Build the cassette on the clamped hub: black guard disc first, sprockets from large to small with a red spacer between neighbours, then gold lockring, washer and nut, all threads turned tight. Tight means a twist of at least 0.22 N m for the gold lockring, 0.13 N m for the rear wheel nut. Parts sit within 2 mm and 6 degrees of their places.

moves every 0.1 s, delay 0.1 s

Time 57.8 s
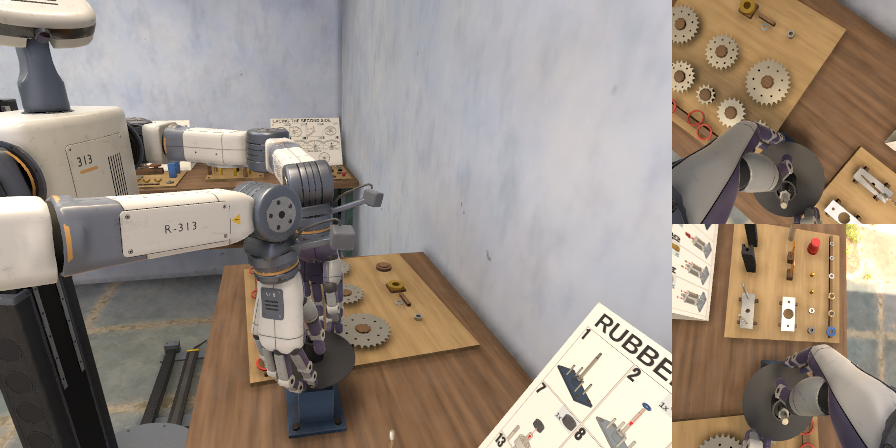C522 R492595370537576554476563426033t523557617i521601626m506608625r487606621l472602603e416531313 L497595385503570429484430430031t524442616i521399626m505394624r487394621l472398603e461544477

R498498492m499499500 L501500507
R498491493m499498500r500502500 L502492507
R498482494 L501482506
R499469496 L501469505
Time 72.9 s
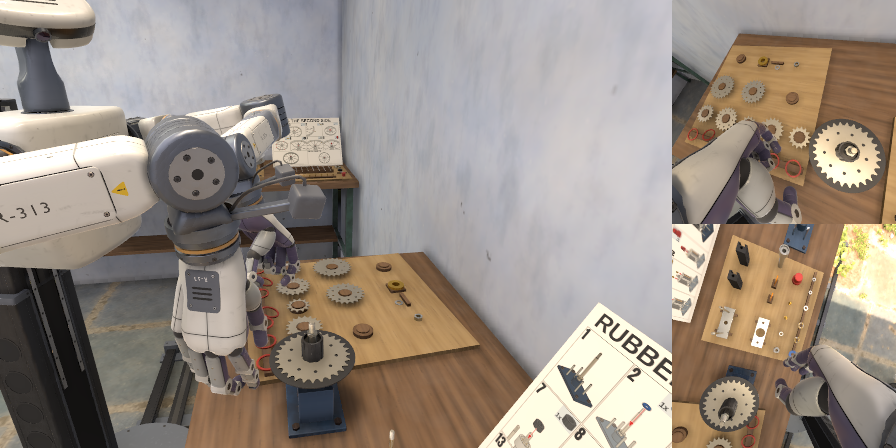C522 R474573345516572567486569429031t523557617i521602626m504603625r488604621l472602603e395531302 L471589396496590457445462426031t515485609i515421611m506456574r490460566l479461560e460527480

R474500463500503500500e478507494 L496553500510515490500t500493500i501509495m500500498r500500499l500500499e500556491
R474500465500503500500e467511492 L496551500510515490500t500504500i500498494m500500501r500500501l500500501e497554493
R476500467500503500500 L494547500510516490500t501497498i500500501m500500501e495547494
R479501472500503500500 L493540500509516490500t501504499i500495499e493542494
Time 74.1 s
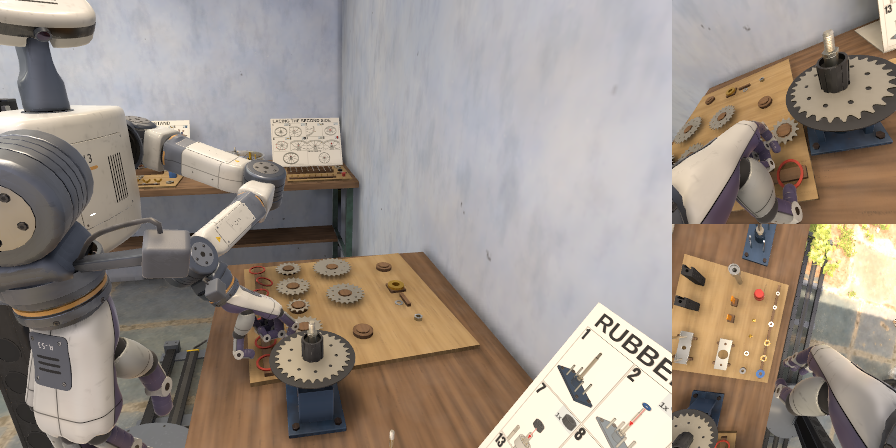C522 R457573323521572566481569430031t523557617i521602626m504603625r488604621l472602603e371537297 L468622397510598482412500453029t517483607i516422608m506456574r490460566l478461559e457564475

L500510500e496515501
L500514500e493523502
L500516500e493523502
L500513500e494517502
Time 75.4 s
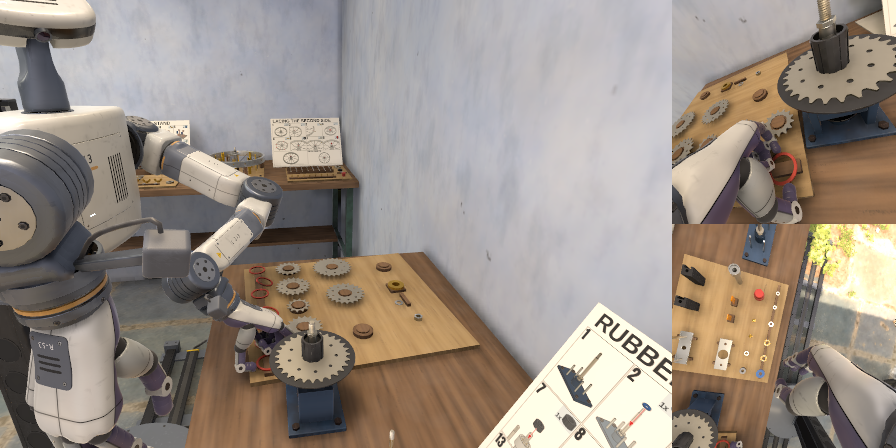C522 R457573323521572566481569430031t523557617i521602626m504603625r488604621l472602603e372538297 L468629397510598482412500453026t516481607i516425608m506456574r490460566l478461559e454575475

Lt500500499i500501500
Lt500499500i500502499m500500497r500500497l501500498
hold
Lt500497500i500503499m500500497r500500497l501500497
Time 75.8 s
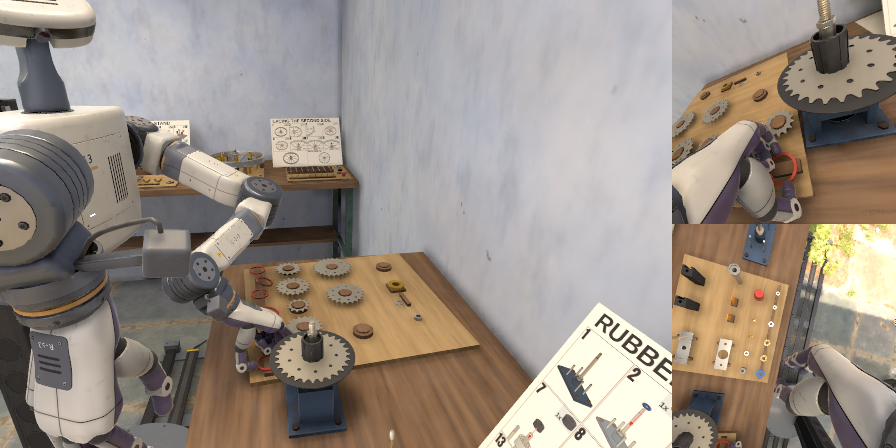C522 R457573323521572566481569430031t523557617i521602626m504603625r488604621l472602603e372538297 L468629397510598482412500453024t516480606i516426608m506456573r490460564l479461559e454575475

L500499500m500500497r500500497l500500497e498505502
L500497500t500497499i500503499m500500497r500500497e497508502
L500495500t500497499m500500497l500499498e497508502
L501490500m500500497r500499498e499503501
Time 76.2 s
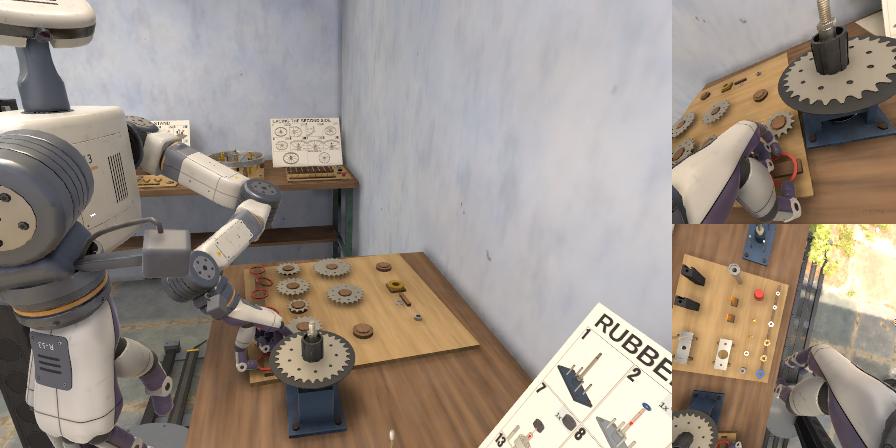C522 R457573323521572566481569430031t523557617i521602626m504603625r488604621l472602603e372538297 L468628397510598482412500453023t516479606i517427607m506456569r490460561l479461555e453576476

L500484500l500499499e502496502
L500484500l500499499
hold
L500498500
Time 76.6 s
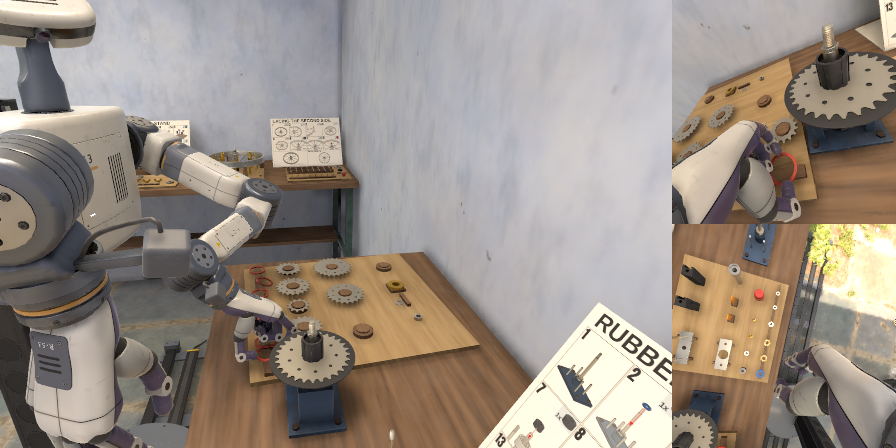C522 R457572323521572566481569430031t523557617i521602626m504603625r488604621l472602603e372538297 L468623397510598482412500453023t516479606i517427607m506456566r490459559l478459554e453576476

hold
hold
L496490503500507500500
L493479506500513501500
L493467507499517501500
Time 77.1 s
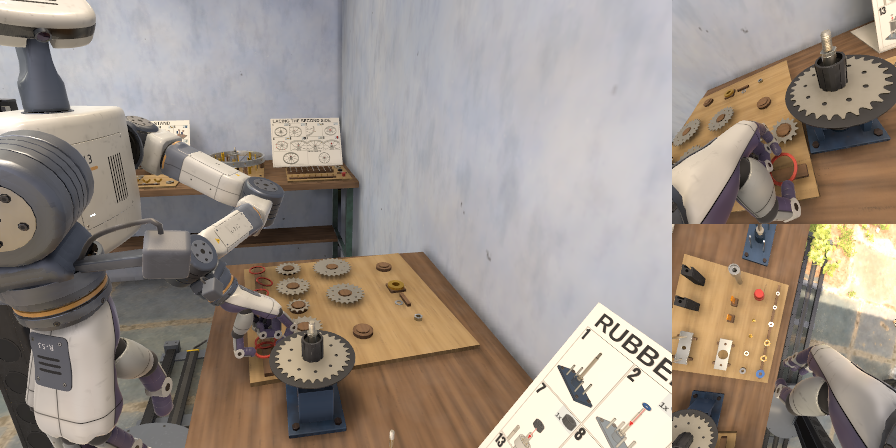C522 R457573322521572566481569430031t523557617i521602626m504603625r488604621l472602603e372538297 L467621398509598481409500458023t516479606i517427607m506456566r490459559l478459554e454575477

L496459505499518501500e512475521
L499452502500518501500e512469516
L503448498500517501500
L510449490500517501500
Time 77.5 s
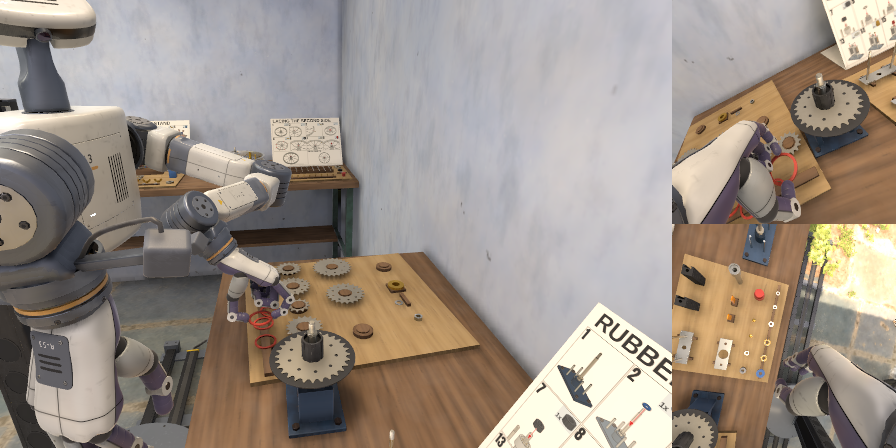C522 R457573323521572566481569430031t523557617i521602626m504603625r488604621l472602603e372538297 L465604400503598480402499480023t516479606i517427607m506456566r490459559l478459554e458566484

L519454483500517501500
L529465475500517501500
L536475469499517501500e502481491
L540488466499517501500e500488485
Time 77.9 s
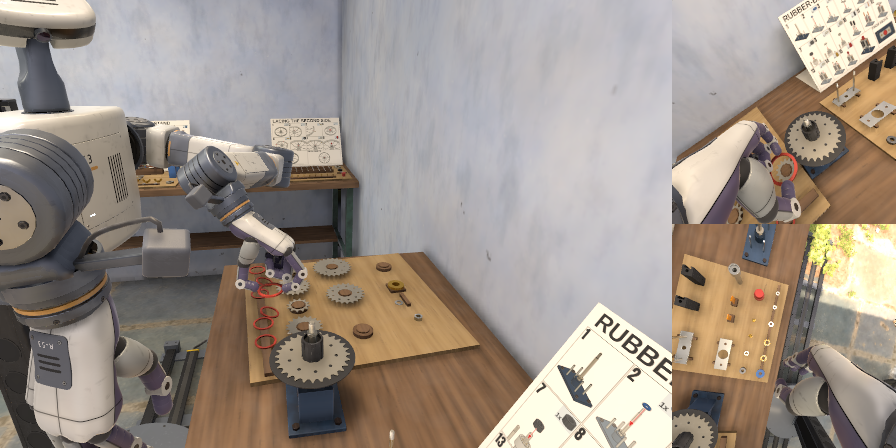C522 R457572323521572566481569430031t523557617i521602626m504603625r488604621l472602603e372538297 L473587392497598480400497504023t516479606i517427607m506456566r490459559l478459554e461555485

L540498465499517500500e500485484
L533512471499517500500e500485487
L525521479499517500500t501497500i500503500r499499499e500488494
L514526489499517500500e500500500
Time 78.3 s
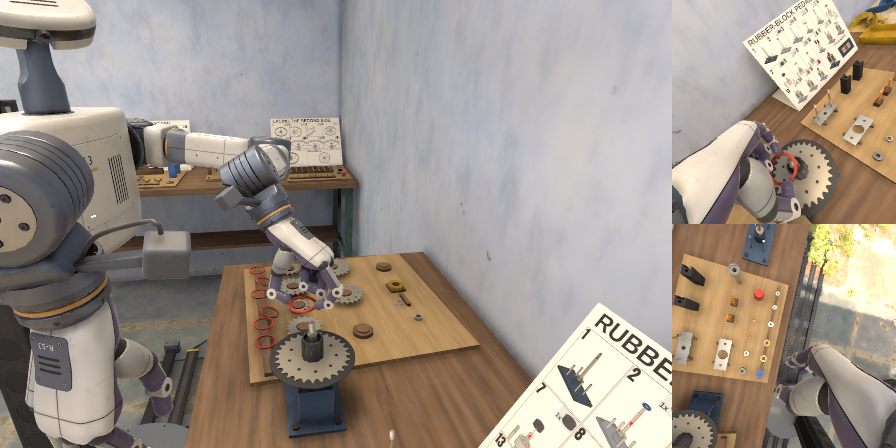C522 R457573322521572566481569430031t523557617i521602626m504603625r488604621l472602603e372538297 L487588379490598481404496528023t516479606i517427607m506456566r490459559l478459554e461549479

L506526496498516500500e500512506
L502522499499511500500e499514506
L500518500e499511503
L499510499e500503499
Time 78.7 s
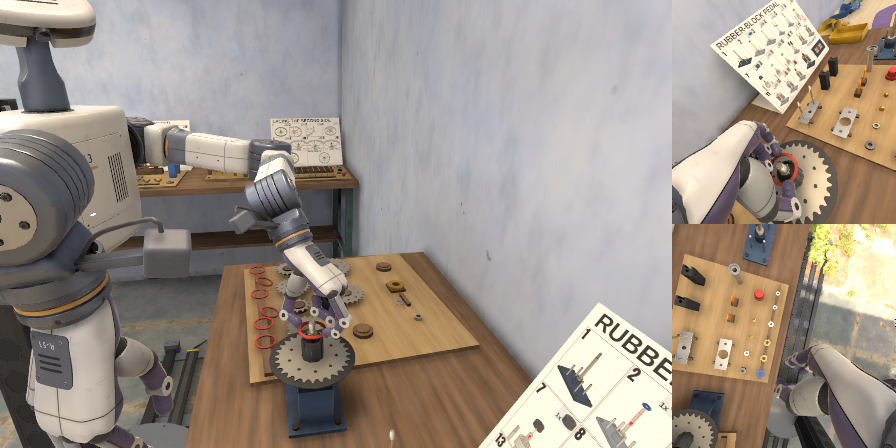C522 R457572323521572566481569430031t523557617i521602626m504603625r488604621l472602603e372537297 L490597377487598482411496545023t517479607i516427608m506456566r490458559l478459554e461552480

hold
L500500500
hold
hold
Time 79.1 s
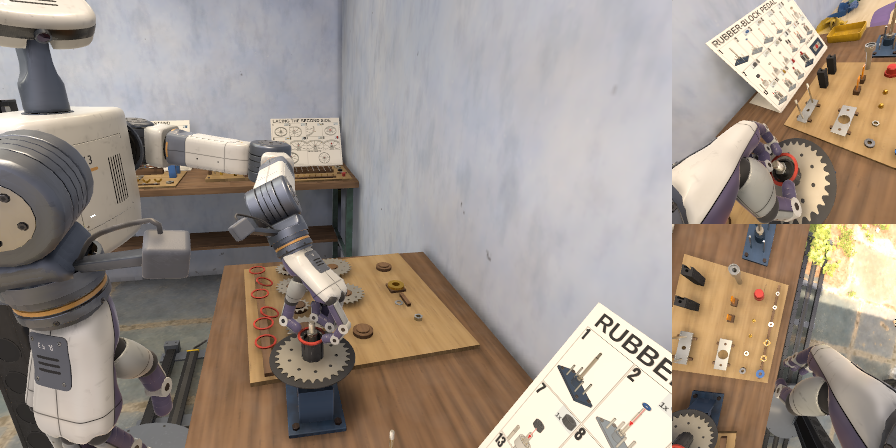C522 R457573323521572566481569430031t523557617i521602626m504603625r488604621l472602603e372538297 L489598377487598482411496545023t517479607i516427608m506456566r490458559l478459554e461552480

hold
L500501500499500501500
L501501500498500502500
L501501501
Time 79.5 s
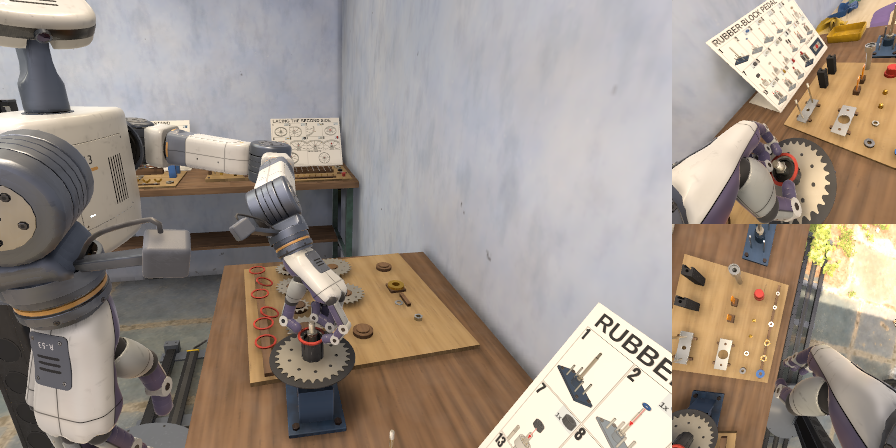C522 R457573323521572566481569430031t523557617i521602626m504603625r488604621l472602603e372538297 L489599377486597482411496545023t517479607i516427608m506456566r490458559l478459554e461552480

L501502501
L500503500
L500504500
L500505500
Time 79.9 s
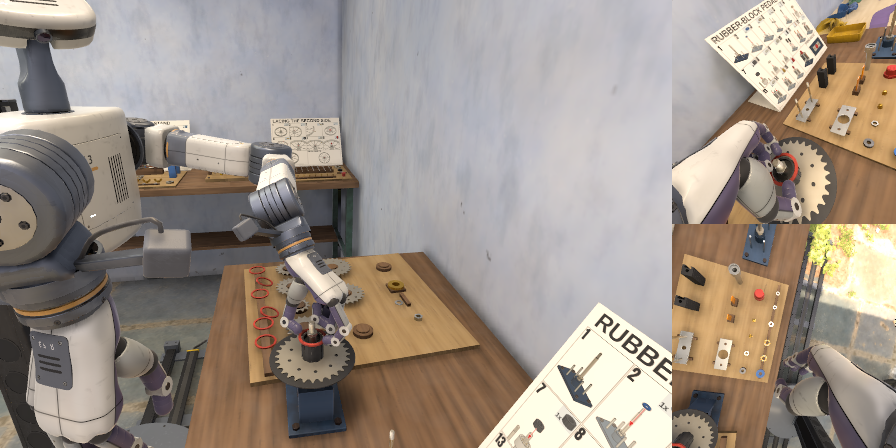C522 R457573323521572566481569430031t523557617i521602626m504603625r488604621l472602603e372538297 L489600377485597481411495545023t517479607i516427608m506456566r490458559l478459554e461553480

L500505500
L500504500
L500503500
hold
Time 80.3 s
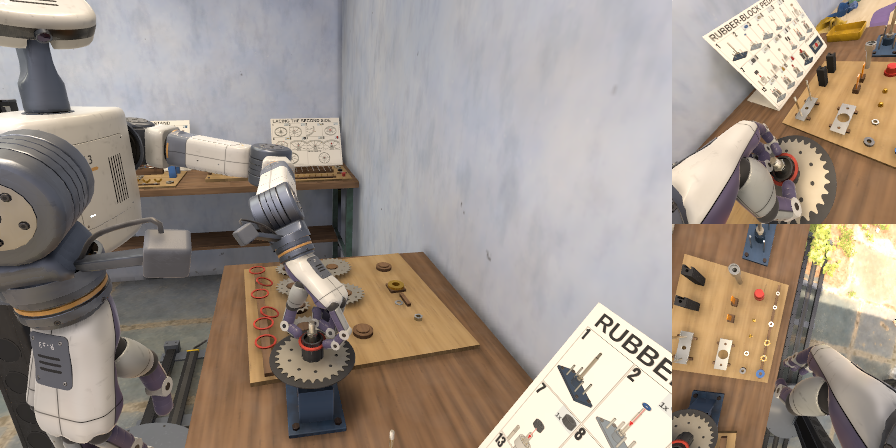C522 R457573323521572566481569430031t523557617i521602626m504603625r488604621l472602603e372538297 L489601377485597481411495545023t517479607i516427608m506456566r490458559l478459554e461554480

L500501500
hold
hold
Lt500498499i500501499
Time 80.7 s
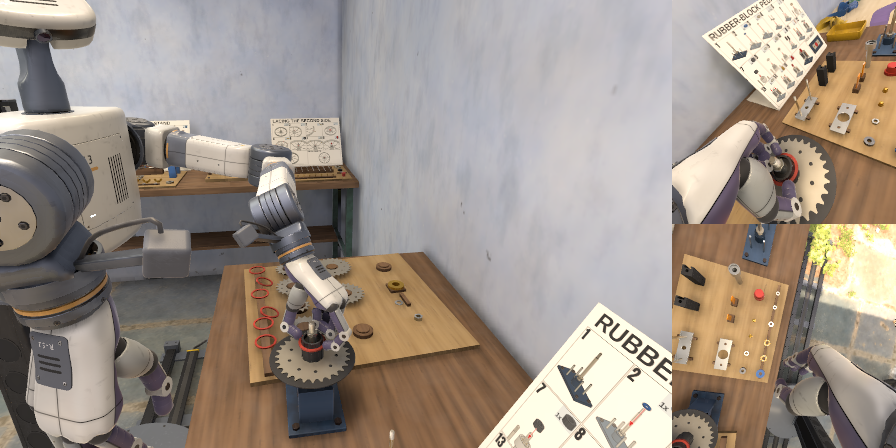C522 R457573323521572566481569430031t523557617i521602626m504603625r488604621l472602603e372538297 L489602377485597481411495545023t517479607i516427608m506456566r490458559l478459554e460554480

Lt500501500i500501500
Lt500502500i500498500
Lt498504500i499496500
Lt499504501i499495500
Lt500503500m500500502r500500502l500500501
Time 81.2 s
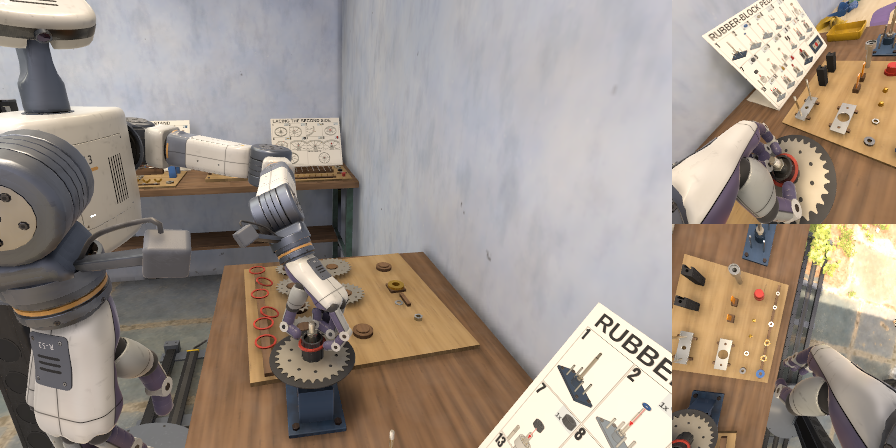C522 R457573323521572566481569430031t523557617i521602626m504603625r488604621l472602603e372538297 L489602377485597481411495545026t516481607i516425608m506456566r490458559l478459554e460554480

Li500499500m500500505l501502503
Lm500500506l500501504
Lm500500505r500500502l500500503
L500499500r500500502l500500502
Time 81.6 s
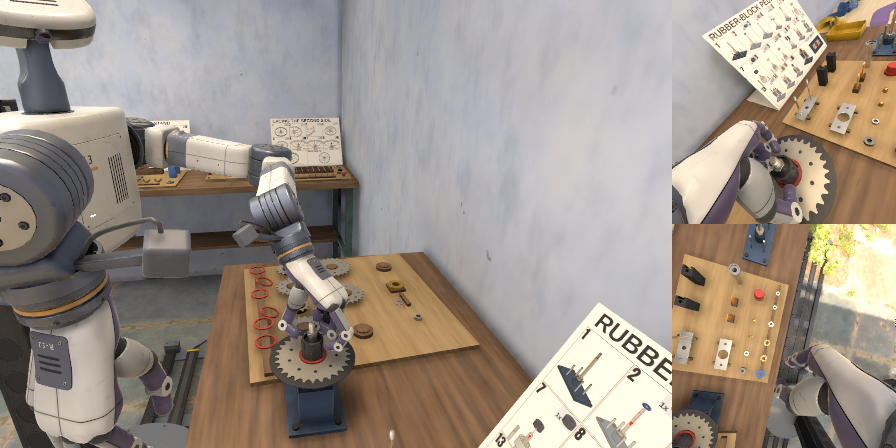C522 R457573323521572566481569430031t523557617i521602626m504603625r488604621l472602603e372538297 L489602377485597481411495545030t516484607i516422608m506457570r490458561l479460556e460554480

L500495499m500500503
L500490499r500500502
L500482499l501500501
L500475500r500500502
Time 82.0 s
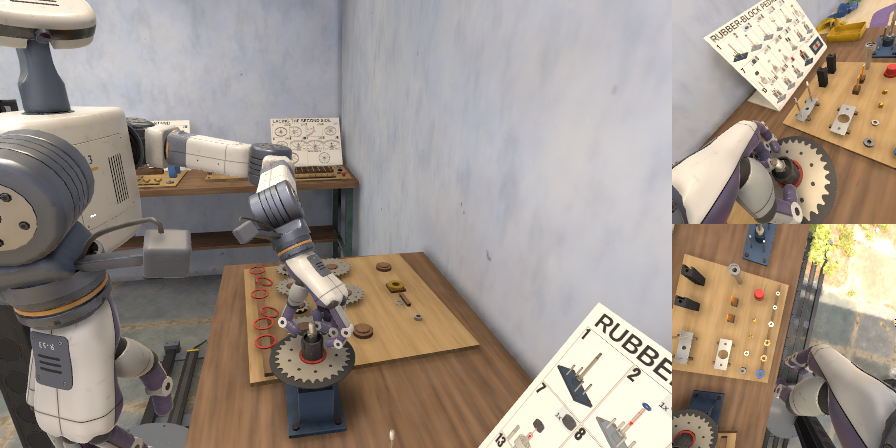C522 R457573323521572566481569430031t523557617i521602626m504603625r488604621l472602603e372538297 L489600377485597481411495545030t516484607i516422608m506457574r490458563l478460558e461553480

L500472500
L500472500r500501501l500501501
L500479500r500501501
L500489500
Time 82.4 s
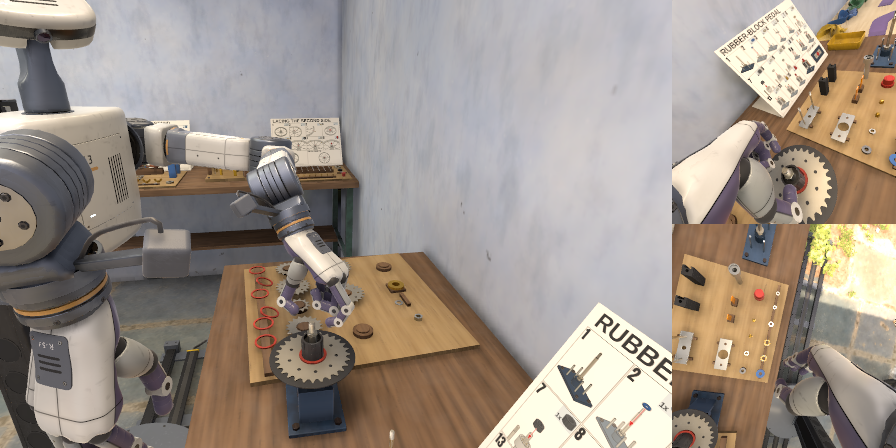C522 R457573323521572566481569430031t523557617i521602626m504603625r488604621l472602603e372538297 L490589377485597481411495545030t516484607i516422608m506457574r490459565l479461559e461548480

Lr500501501
hold
hold
B499504500
B496516500
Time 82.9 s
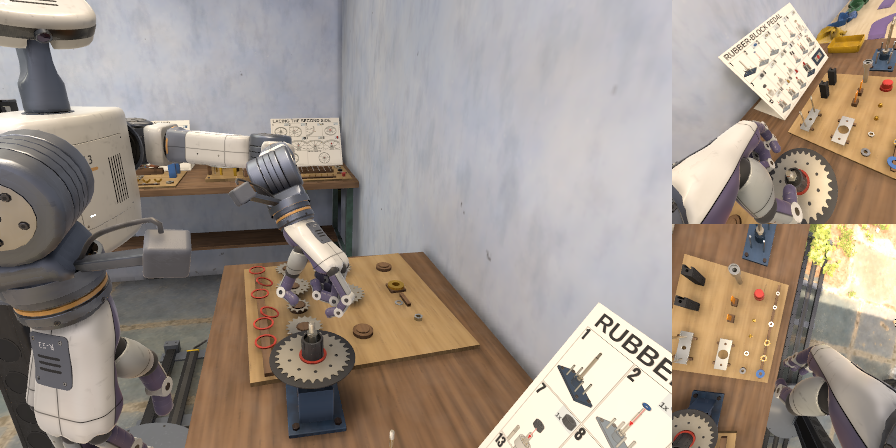C522 R457573323521572566481569430031t523557617i521602626m504603625r488604621l472602603e372538297 L490587377485597481411495545030t516484607i516422608m506457574r490460566l478461560e461547480

B492532500
B489544499
R499496507 B488547499
B489543499
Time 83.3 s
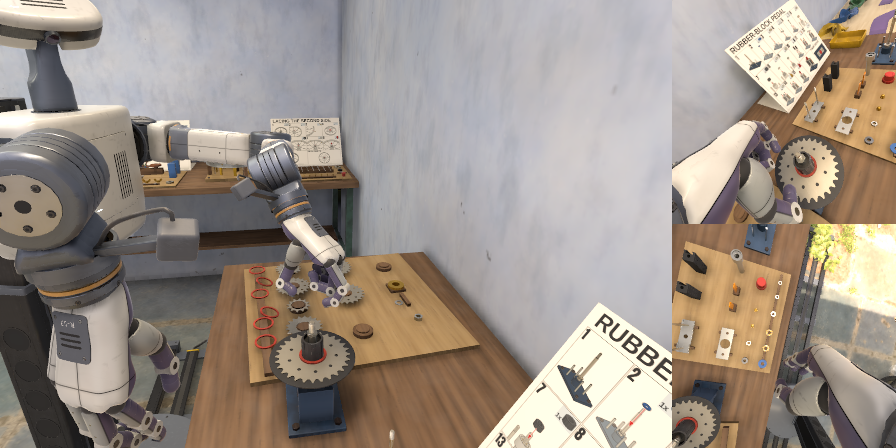C522 R455573334521572566481569430031t523557617i521602626m504603625r488604621l472602603e370538309 L488587388485597481411495545030t516484607i516422608m506457574r490460566l478461560e459547492

B493530500
B497513500
hold
hold
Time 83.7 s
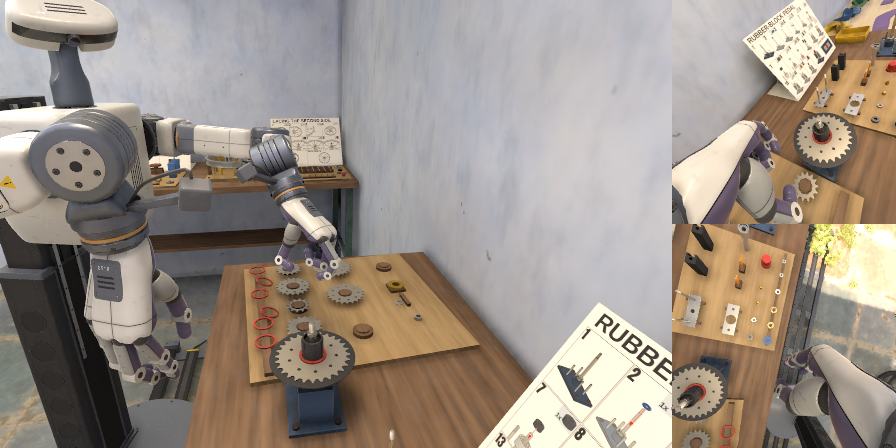C522 R453572350521573565481569430031t523557617i521602626m504603625r488604621l472602603e367538323 L485586404485597480411496545030t516484607i516422608m506457574r490460566l478461560e457547506

hold
hold
hold
hold
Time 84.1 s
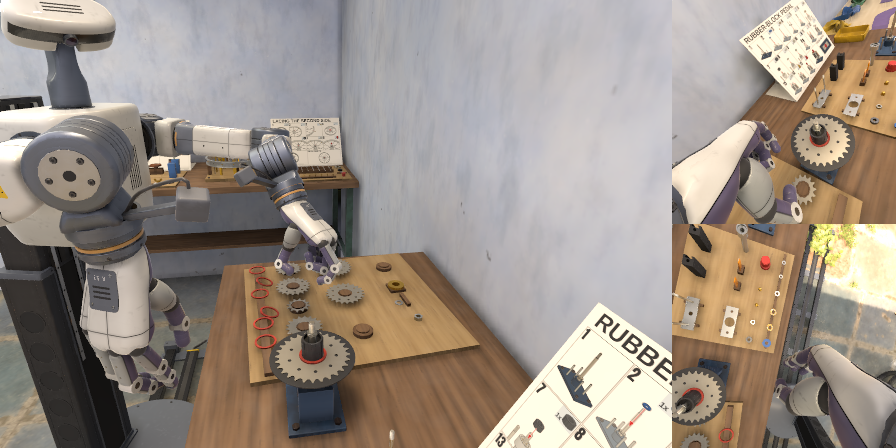C522 R453573347521572566481569430031t523557617i521602626m504603625r488604621l472602603e367538322 L485587401485597481411495545030t516484607i516422608m506457574r490460566l478461560e457547505

hold
hold
Lt500501503i500497504m500500503r500500501
Lt501508511i500489513m499499518r500502510l501500502
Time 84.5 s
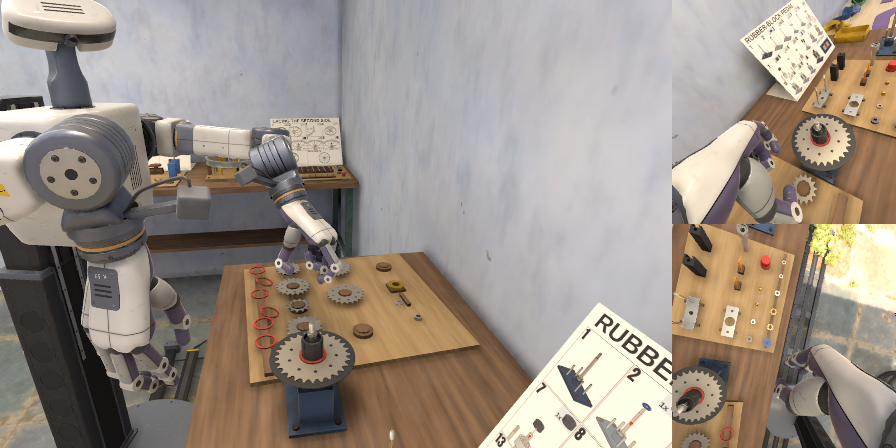C522 R453573347521572566481569430031t523557617i521602626m504603625r488604621l472602603e367538322 L485587402485597481411495545030t516484607i516422608m506457574r490460566l478461560e457547505

Lt500517516i502479516m498480540r499492536l501500523
Lt498525513i504478511m498446546r497459554l498479545
Lt500519506i505487505m499446532r498441545l491446543
Lm500461511r499446521l492440523
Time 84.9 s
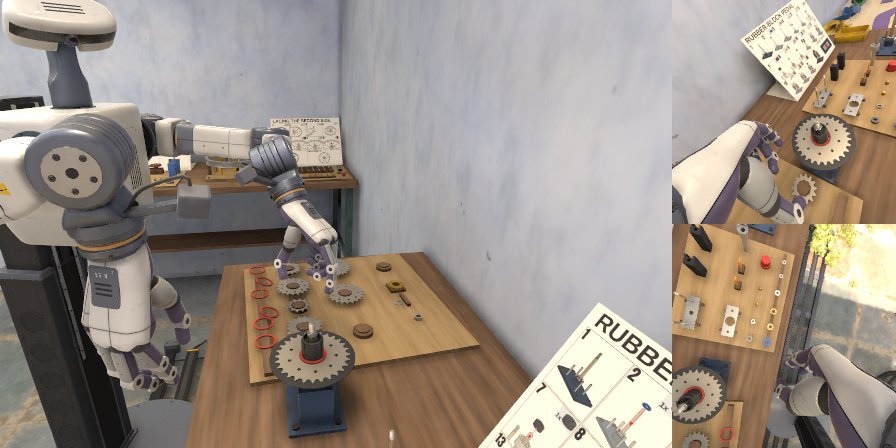C522 R453573348521572566481569430031t523557617i521602626m504603625r488604621l472602603e368538323 L485587402485597481411495545065t517500623i517401624m504439614r489454602l479462583e457547505

Lt499504499i502497500m500481500r500468502l494454499
Lm500490500r500484498l500481494
Ll501492496
Lm500497500
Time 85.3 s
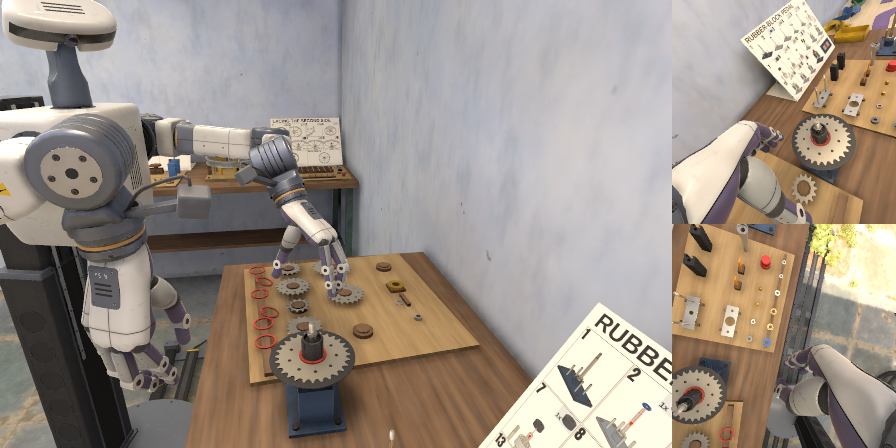C522 R453573348521572566481569430031t523557617i521602626m504603625r488604621l472602603e368538323 L485587402485597481411495545096t515511623i521395624m504396625r488397623l471401605e457547505

Lt500501500l500497498
hold
hold
R503500509500499500500 L501496506499493503500t500497501i500502501m500503500r500503500l499500500
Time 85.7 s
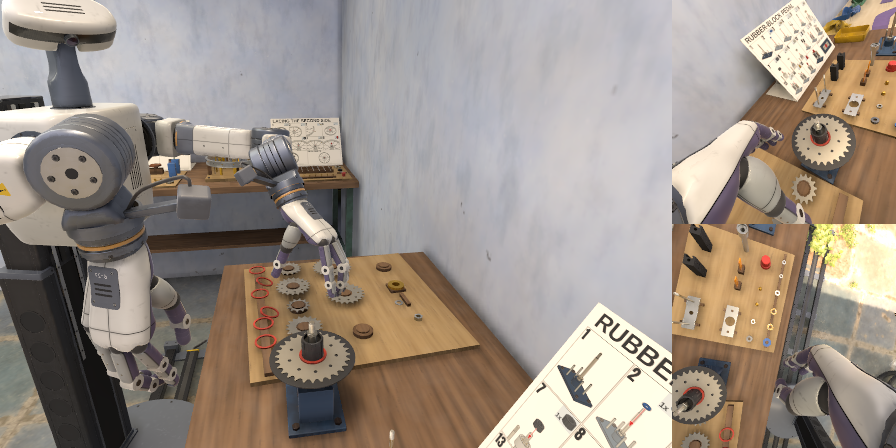C522 R453573348521572566481569430031t523557617i521602626m504603625r488604621l472602603e368538323 L485587402485597481411495545096t515512623i521395624m504394625r487393622l472398603e457547505

R506500520500498500500 L502492513498485506500l500499500
R511500534500497500500 L504491523498481508500
R514500543 L505495532498481509500
R516499551500498500500 L505500539497482509500
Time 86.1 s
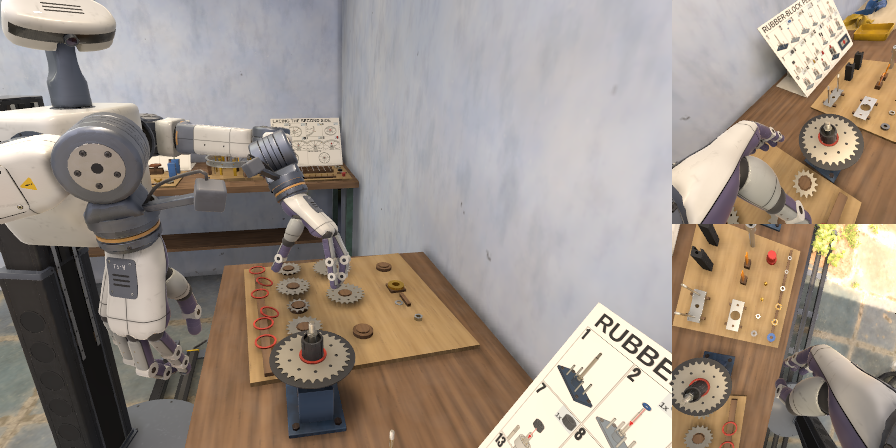C522 R455573354519572566483569430031t523557617i521602626m504603625r488604621l472602603e371537323 L486584406482596476405490531096t515510624i521397625m504396625r488396622l472398604e458547508

R517500556500497500500 L505504543497481509500e501504534
R518501559500497500500 L506506545498481509500e499505537
R519502558500497500500e541485515 L506507545498482509500e497506534
R518505557500498500500 L505508544498482508500e496507535
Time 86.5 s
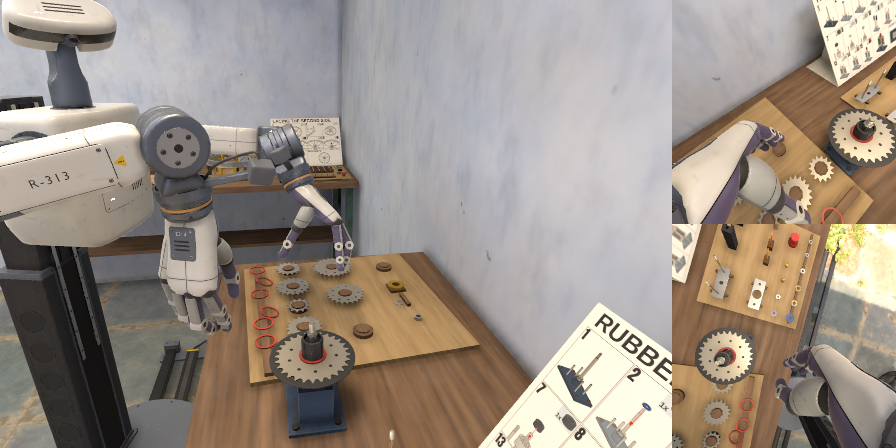C522 R463573376517573567485569429031t523557617i521602626m504603625r488604621l472602603e385533326 L488585422478592468402479506096t515510624i521397625m504396625r488396622l472398603e458548521

R518507557500498500500 L505509543498481508500e495506533
R518509557500497500500 L505509543498481509500
R518511557 L505509544498481509500
R518514556500498499500 L505509544498482509500
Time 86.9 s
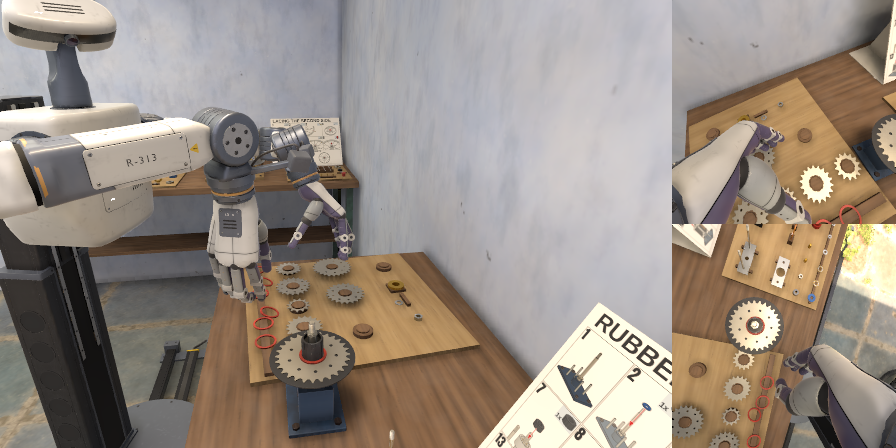C522 R470575399514573567487568428031t523557617i521602626m504603625r488604621l472602603e403528333 L491588439477588459407468482096t515510624i521397625m504396625r488396622l472398603e457551534

R518516556500498499500e542497533 L505509544498482508500
R518517555500497500500e540499535 L505509544498482508500
R517518555500497500500e539500539 L504509544498481509500
R517519555500497500500 L504510544498481509500
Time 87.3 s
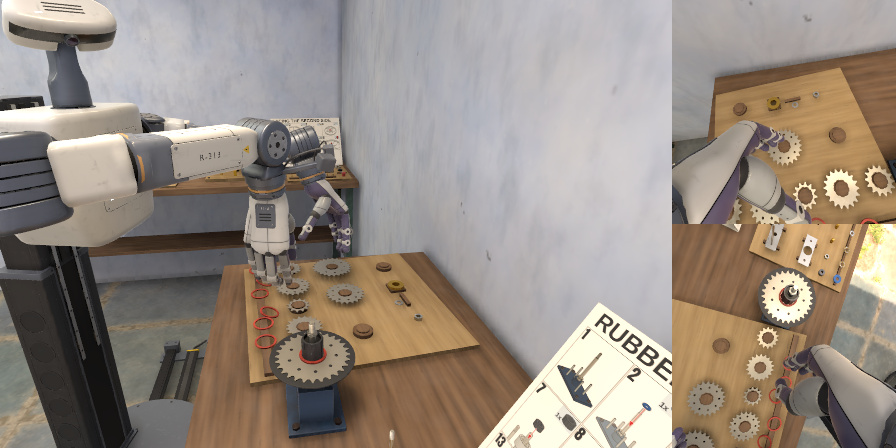C522 R478581421512573567490568427031t523557617i521602626m504603625r488604621l472602603e420527346 L493591457479584451419457460096t515510624i521397625m504396625r488396622l472398603e453554547

R517518555 L505510543498481508500
R517518555500498500500 L505510543498482508500e486503526
R517518555500498499500 L504510543497482509500e485502526
R518519555500497499500 L504511544497481509500e484503525
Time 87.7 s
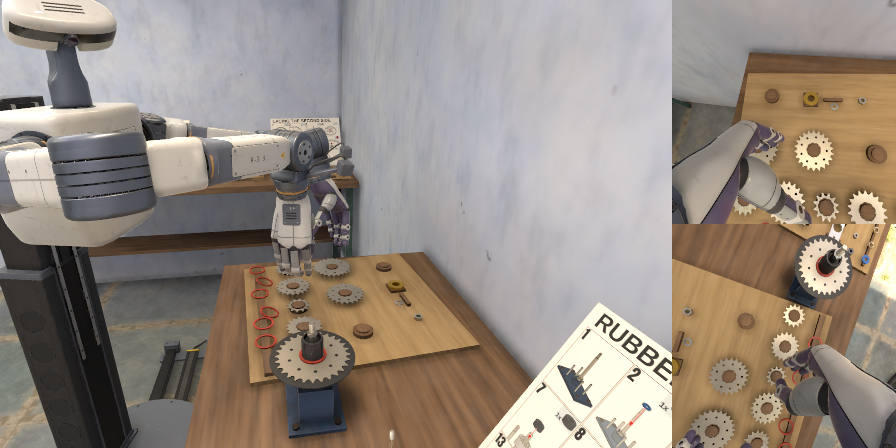C522 R486589443510573567492568427031t523557617i521602626m504603625r488604621l472602603e435529363 L496595474483581443438447443096t515510624i521397625m504396625r488396622l472398603e448557558

R517521554 L504512543498481508500e484503523
R517522554500498500500 L504515542498481508500
R516524552500498500500 L504518540498481508500
R515524546500497499500e510514549 L503520535498481509500
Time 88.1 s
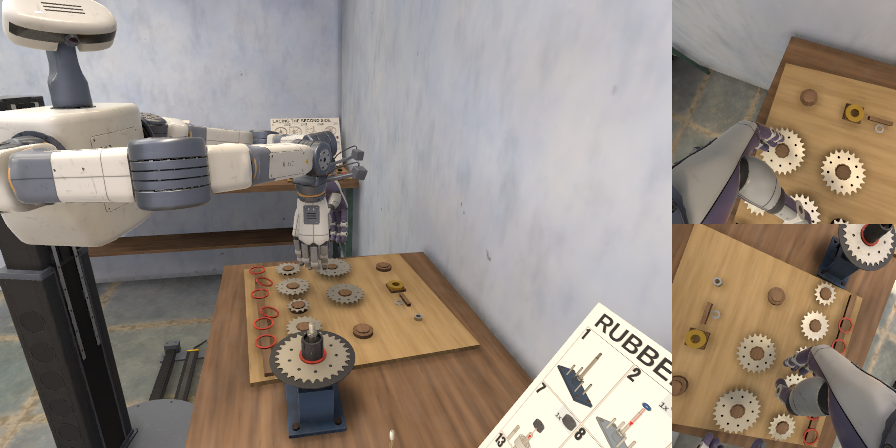C522 R493597464508573567495568427031t523557617i521602626m504603625r488604621l472602603e444534384 L498600490490577437461439431096t515510624i521397625m504396625r488396622l472398603e442558568

R512524537 L502520527498482509500
R509521527500499499500 L501517519498482508500
R506516518 L500513512498482508500
R503509509 L500508506499488505500
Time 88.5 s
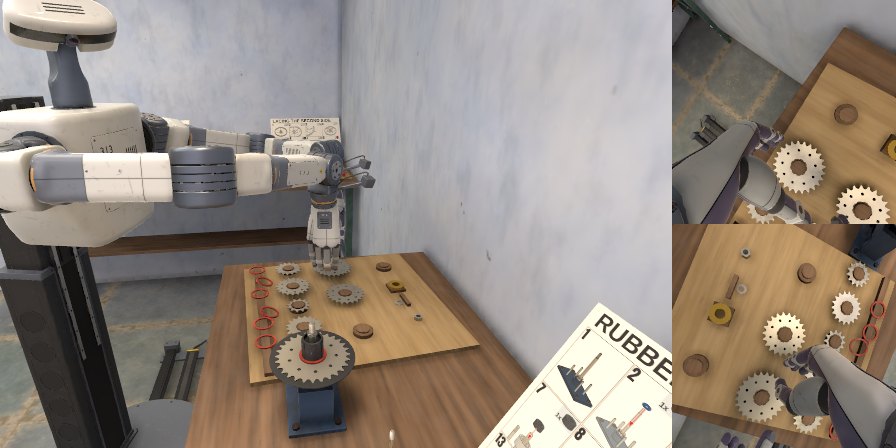C522 R498606480506574567498568426031t523557617i521602626m504603625r488604621l472602603e448540401 L500608502497574433487433427096t515510624i521397625m504396625r488396622l472398603e438561573

hold
hold
hold
R500500500
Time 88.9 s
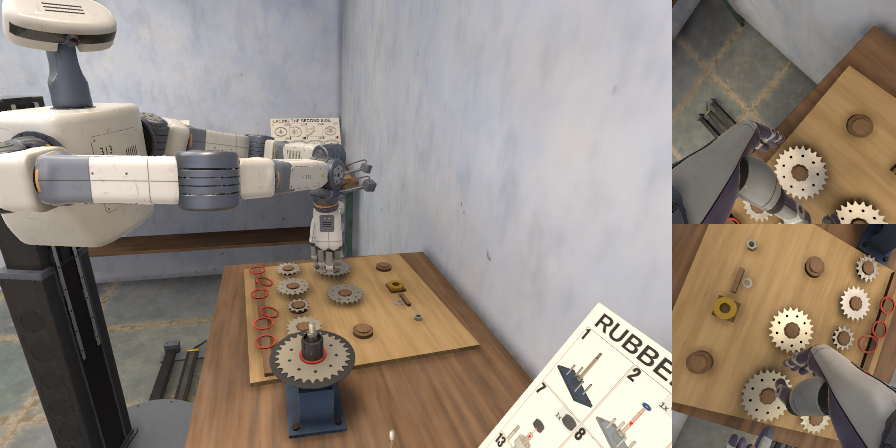C522 R499609482506574567498568426031t523557617i521602626m504603625r488604621l472602603e448542404 L500610503501574432498432426096t515510624i521397625m504396625r488396622l472398603e437562573

Lt501493501
Lt503487501
Lt504473503
Lt504465500
Lt504464497
